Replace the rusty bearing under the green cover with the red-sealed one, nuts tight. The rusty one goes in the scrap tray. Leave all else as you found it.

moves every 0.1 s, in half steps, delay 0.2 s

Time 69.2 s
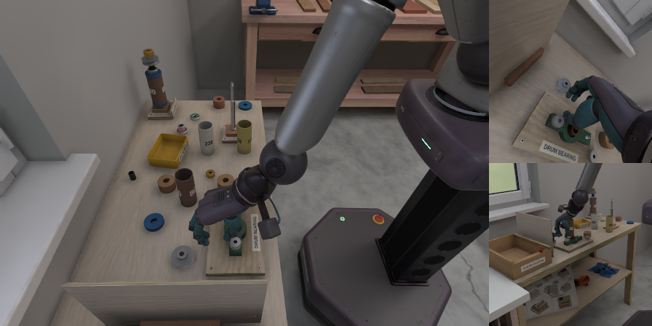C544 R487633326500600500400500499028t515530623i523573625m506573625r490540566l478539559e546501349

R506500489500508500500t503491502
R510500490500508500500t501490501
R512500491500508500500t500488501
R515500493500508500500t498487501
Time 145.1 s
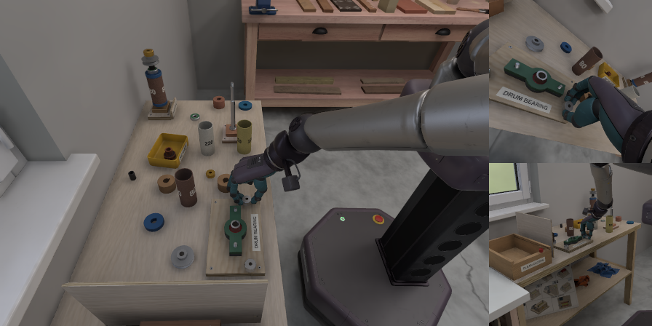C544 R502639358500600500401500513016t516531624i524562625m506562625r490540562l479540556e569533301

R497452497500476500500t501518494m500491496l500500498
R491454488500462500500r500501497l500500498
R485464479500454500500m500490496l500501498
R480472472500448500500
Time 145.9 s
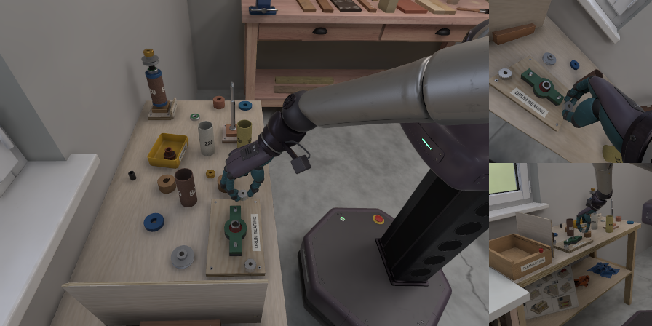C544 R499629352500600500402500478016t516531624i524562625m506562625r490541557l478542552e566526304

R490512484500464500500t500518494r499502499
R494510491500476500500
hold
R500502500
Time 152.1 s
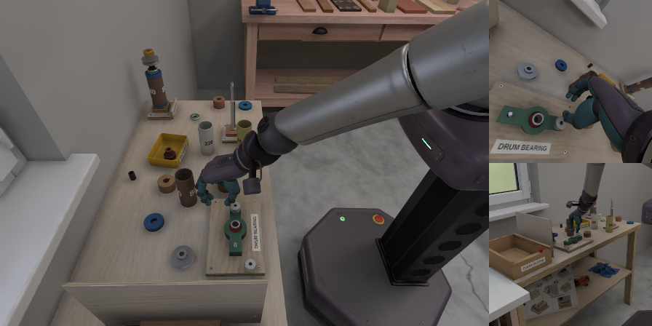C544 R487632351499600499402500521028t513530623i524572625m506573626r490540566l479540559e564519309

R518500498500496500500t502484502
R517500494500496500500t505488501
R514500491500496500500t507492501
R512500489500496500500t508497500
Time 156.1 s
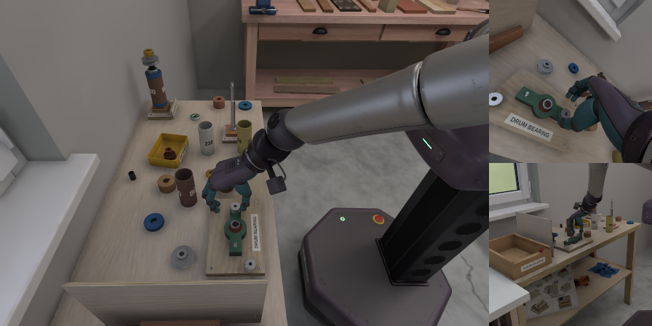C544 R491633347500600500400500498043t519514625i524572625m506573626r490540566l479540559e567524304

R489498496t497511498
R490498502500498500500t496510498
Rt494508498
Rt493505499
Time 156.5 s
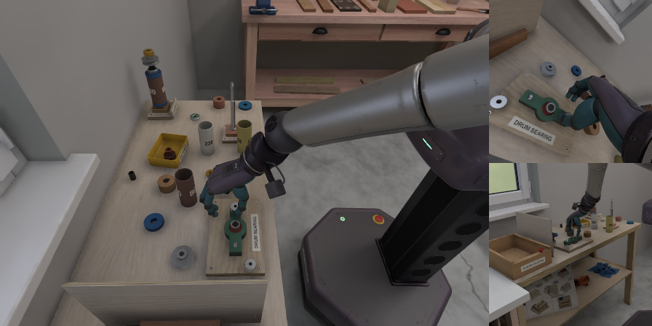C544 R490633345500600500400500495035t521523624i524572625m506573626r490540566l479540559e567524305

Rt493502499
Rt492500500
Rt491498500
R499498506t491497500
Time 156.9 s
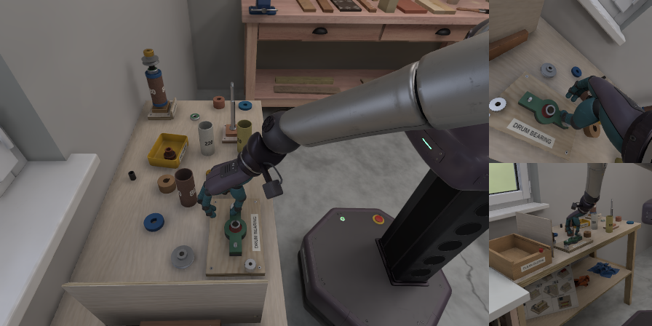C544 R489633344500600499400500495030t519527623i524572625m506573626r490540566l479540559e566524305

R495498507500498502500t490496500e493498506
R492498510500496502500t490495500e490500508
R490498512t490495500e486498511
R491498516502496500500t489496500e486504509
R492500520502496500500
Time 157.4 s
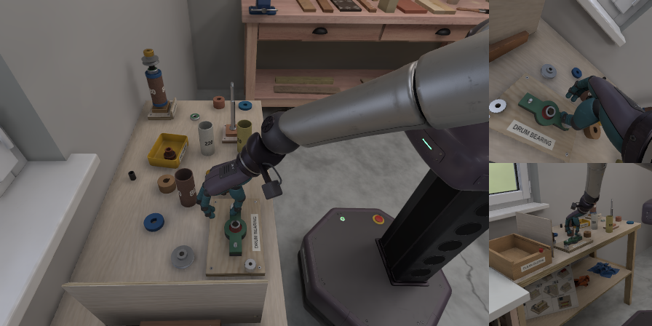C544 R488633344499600499400499494034t518523624i524572625m506573626r490540566l479540559e565524306

R495500524502494500500t488498500
R497500525t487499499
R500500527502494500500t485500499
R502500528t483500498
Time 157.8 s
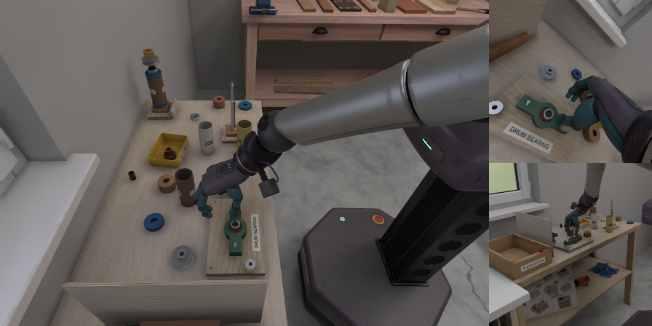C544 R487633344500600498400500492037t520520625i524572625m506573626r490540566l479540559e564524307

R506500529504494499500t481498498
R512500526502494500500t484492499
R515500515t492489500
R514500509500496500500t504496501
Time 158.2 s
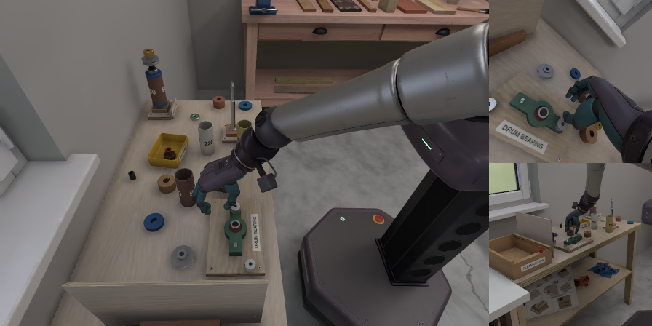C544 R486633348500600499400500490031t506527623i524572625m506573626r490540566l479540559e562525308

R513500505500496500500t511500502
R513498503500494500500t511502502
R514498499t510501501
R515500493500496500500t510500501
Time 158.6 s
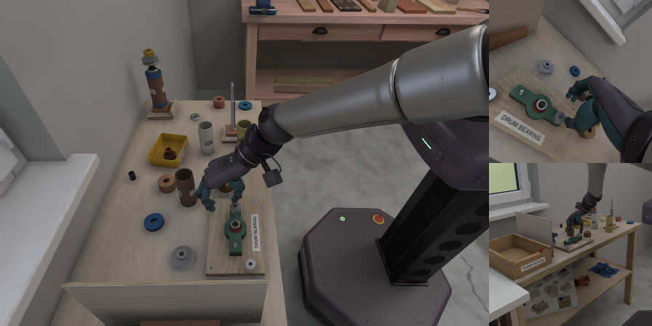C544 R489633350500600500401500488037t507521624i524572625m506573626r490540566l479540559e562526307

R514500489500496500500t511499501
R511500485t512499501
R509500484498496500500t513501500
R504500481498496500500t513504500
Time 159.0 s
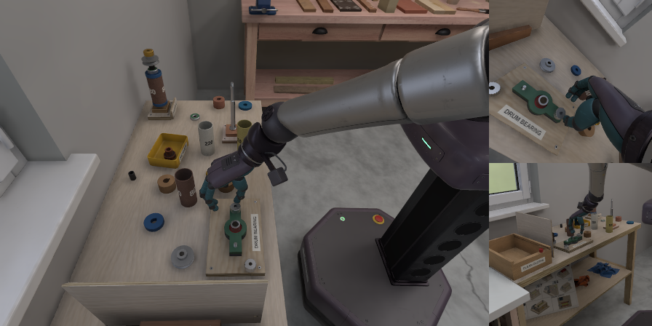C544 R491633350500600501401500485038t509519624i524572625m506573626r490540566l479540559e563526307

R502500481498496500500t511507499
R498500482498496502500t506510499
R495498487498496502500t502511499
R494498489t499509499
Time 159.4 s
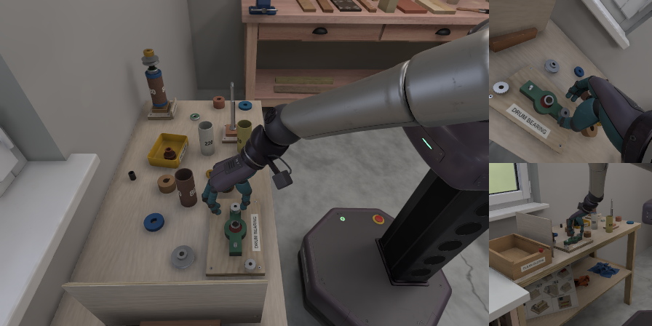C544 R492633347500600500402500482041t522516625i524572625m506573626r490540566l479540559e565526306

R490498492500496500500t497508499
R489498494500496500500t496506499
R489498496500496500500t494505499
R488498501500496500500t493503499
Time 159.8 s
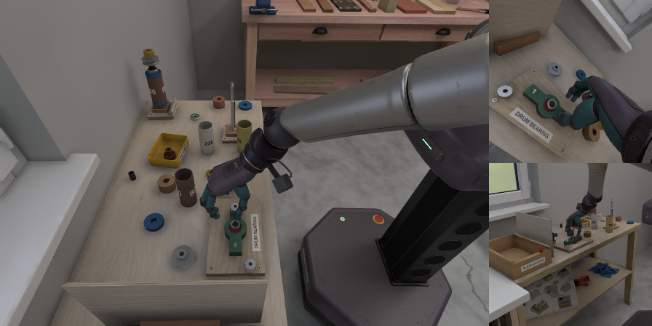C544 R490633344500600500402500480034t523523624i524572625m506573626r490540566l479540559e565526306

R488498502500496500500t492501499
R489498506500496500500t492499500
R490498510500496500500t491499500
R493498516500496500500t490498500
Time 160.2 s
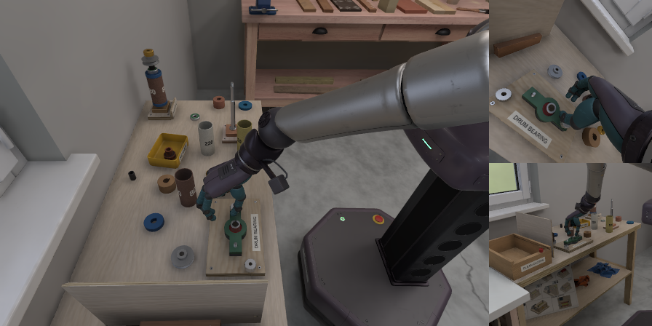C544 R488633344500600500402500478032t521525623i524572625m506573626r490540566l479540559e563526306

R495498517500494500500t490496500
R500498518t490494500
R504500518500494500500t493491501
R506502517t495489501
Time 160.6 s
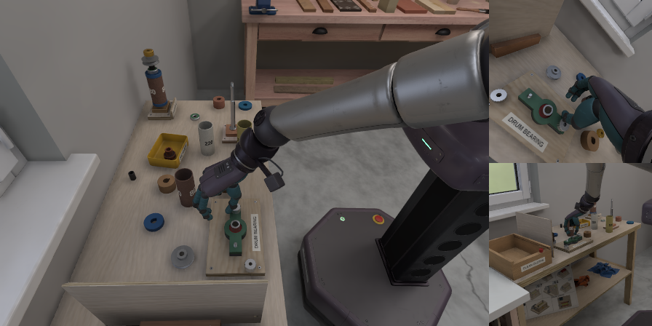C544 R487633345500600499403500476029t514529623i524572625m506573626r490540566l479540559e561526308

R508500517502496500500t496487502
R512502518502496500500t497486502
R516502517502496500500t496484502
R519502514502496500500t496481502
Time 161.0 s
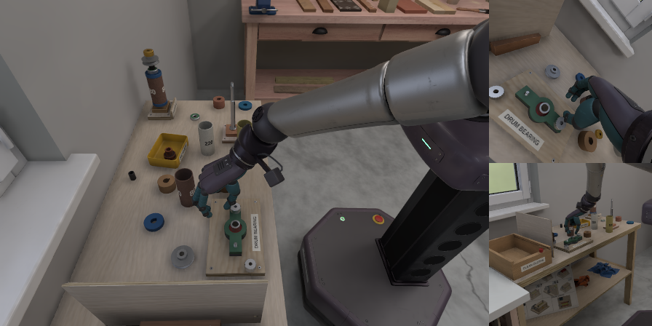C544 R486633346499600499403499474028t514530623i524572625m506573626r490540566l479540559e560527308

R521502514502496500500t496478502
R523502512502494498500t496475502
R524502509t496471502
R526502505502496498500t496468502
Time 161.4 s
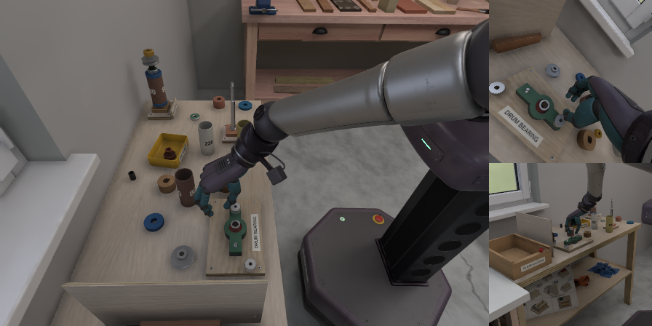C544 R487633347499600499404499472023t515534622i524572625m506573626r490540566l479540559e560527308

R527500502502496498500t496464502
R527500500502496498500t497460502
R526500497502494498500t500456502
R522502487t507460501
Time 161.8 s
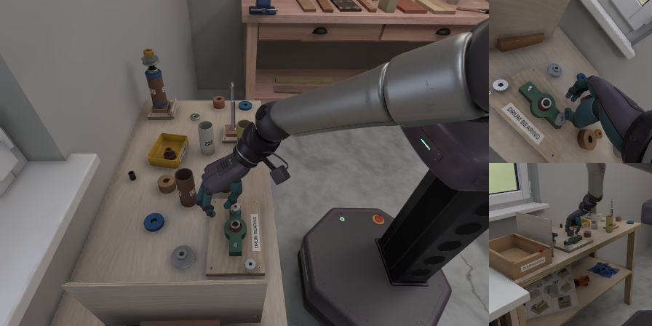C544 R488633347499600500405499470022t509535621i524572625m506573626r490540566l479540559e561527308

R507502484500496500500t506496500
R499500488500496500500t503520501
R500500482t502525501
R506500470500496500500t501518500
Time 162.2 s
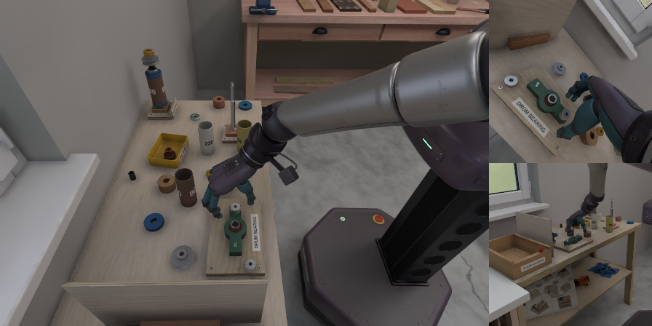C544 R492633345500600500406500467060t513498624i524572625m506573626r490540566l479540559e563527307

R515498472t501511500
R523498493t501510499
R527500523
R522502544t500501500
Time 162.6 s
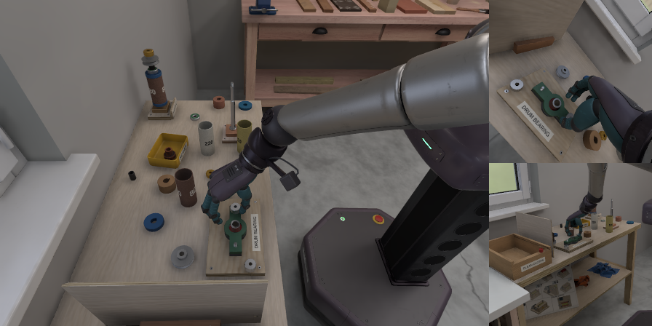C544 R492633341500600500406500465038t515519625i524572625m506573626r490540566l479540559e565526305

R514504546
hold
R503502516t500499500
hold
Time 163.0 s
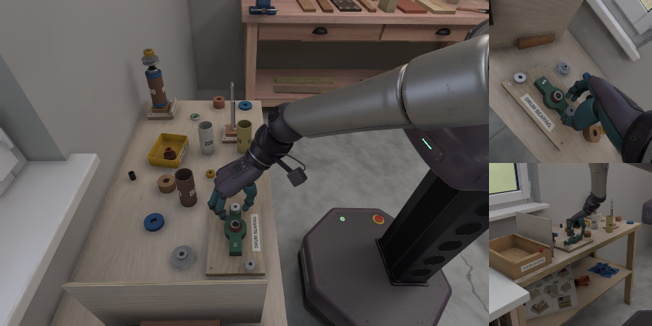C544 R496634347500600500406500465036t515522624i524572625m506573626r490540566l479540559e563528306

hold
hold
hold
Rt500505500i500495500m500494500
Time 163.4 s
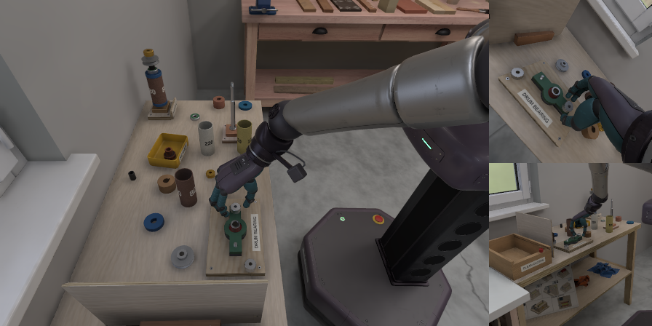C544 R496634348500600500406500465036t515521624i524572625m506573626r490540566l479540559e562528307

hold
Rt500505500i500495500m500494500
Rt500504500i500495500m500494500
Rt500504500i500495500m500494500
Rt500504500i500495500m500494500
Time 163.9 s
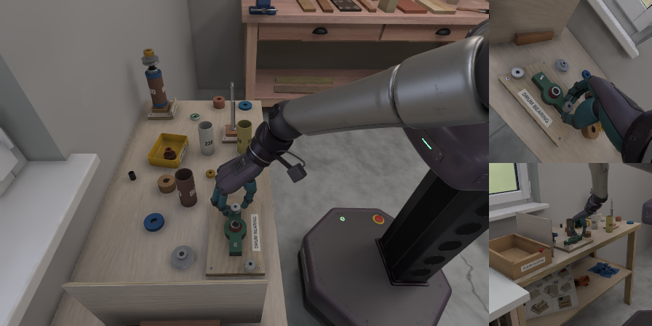C544 R496634348500600500406500465024t515527624i524566625m506565626r490540566l479540559e562528307

Rt500504500i500495500m500499499
Rt500499500i500495500
R502498502t500509497i499496498m500493497
Rt502525491i498489495m499485494r500501498l500500498
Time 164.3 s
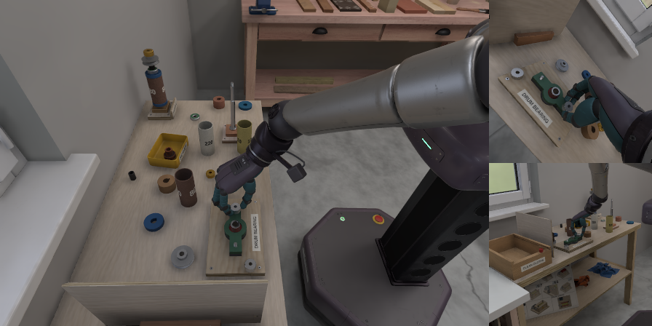C544 R496634348500600500406500465019t515528625i524562626m506563626r490540566l479540559e562528307

Rt504535485i497484493m499481492r500500497
Rt503531487i498485494m499483492r500500497l501500497
R502498502498516500500r500500497
R500498502498546500500r500500497l501501498
R500498502500576500500r500500497l500500498
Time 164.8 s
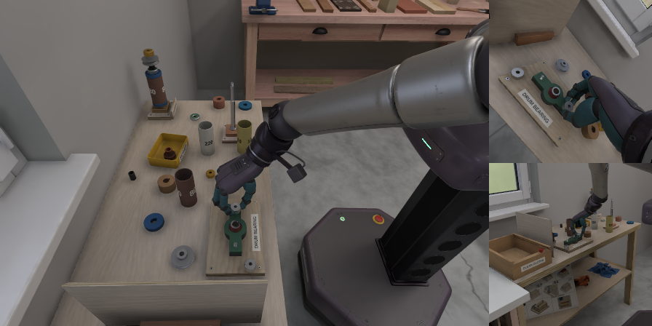C544 R496634348500600500406500465015t516531624i524561625m505561625r490540563l479540557e562528306

R500498502500596500500
R500496502500602500500t506534484i496485494m500481491r500501497l500500498
R503498503500602500500t508538481i496484493m500479489l500501498
R503498503500596500500t511542478i496483493m498476488r500501498l500501498
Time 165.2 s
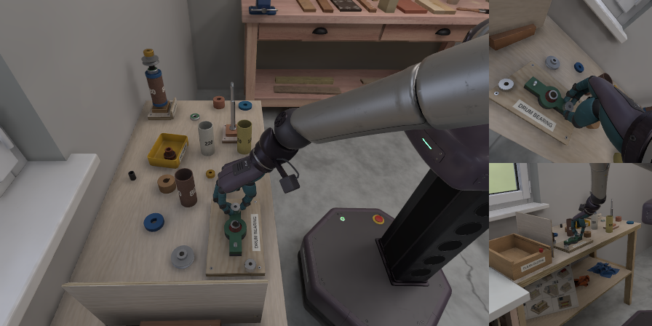C544 R496634347500600500400500503014t512531624i525559624m506562625r490540560l479540554e569522305

R503498505502590500500t514541478m500476487r500501498l500501498
R503496505502580500500i496483492e465446558
R503496503502568500500t517540478r500501499l500501499e461456559
R505496505502550500500
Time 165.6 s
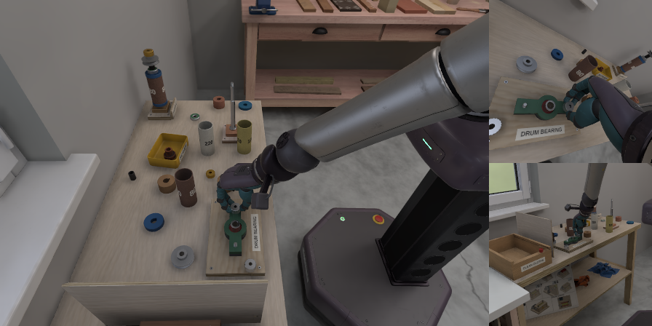C544 R495634347499600499414500552012t506533623i525557624m506562626r490541557l478541552e567512311

R505496505502532500500t522539479m499475487r499501499
hold
Rt525539479i495484493m499474486r500501499
Rt526539478i495484492m498473485
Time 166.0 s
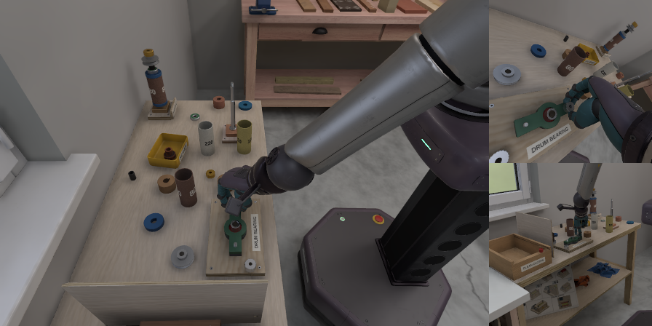C544 R495634347499600500431499572010t503535622i525556624m506563626r490542556l478542551e563509316

hold
Rt518532486i496487494m499479490
R506496507t507511497i498496498m499492497
Rt499499500i500501500m500501500
